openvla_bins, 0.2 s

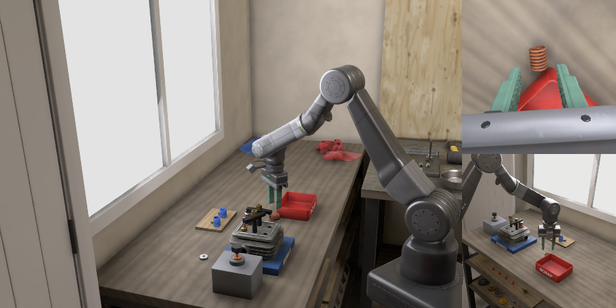R 156 173 1731, 4 95 31, -41 -27 87, 40. Base. Camera 785, -4 -95 -31

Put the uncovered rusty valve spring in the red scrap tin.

128 135 129 128 128 128 93 128 128 128
